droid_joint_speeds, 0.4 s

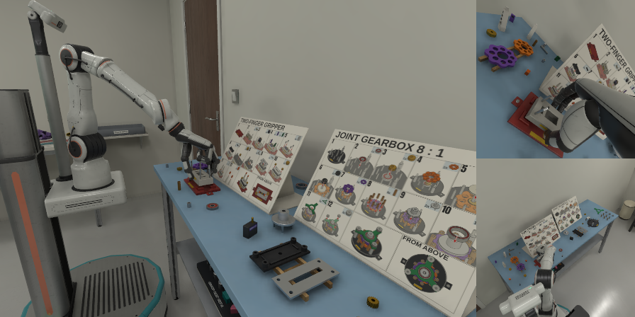R joints 46 -2 126 35 34 -91, 466 -302 52, 0 -17 -99, 100 -1 0, 53, tips 22 29 177, 34 103 178, 9 104 178, -14 61 79, -31 60 72. Torso joints 417. Base. Camera 160 -1260 387, 43 86 -26, 89 -45 -1

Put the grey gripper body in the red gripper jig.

[0.00, 0.01, 0.01, 0.04, -0.02, -0.03, 0.73, 0.000, 0.000, 0.000, 0.000, 0.000, 0.000, 0.000, 0.000, 0.000, 0.000, 0.000, 0.000, 0.000, 0.000, 0.000, 0.000, 0.000, 0.000, 0.000]
